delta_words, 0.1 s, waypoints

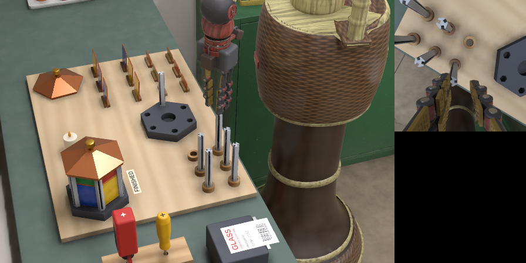R 46 1026 1333, 0 100 2, -80 -1 60, 30. Base. Camera 2111, 0 65 76, 100 0 0

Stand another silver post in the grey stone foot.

R right 8 down 5 near 9 cw 1 B500500500
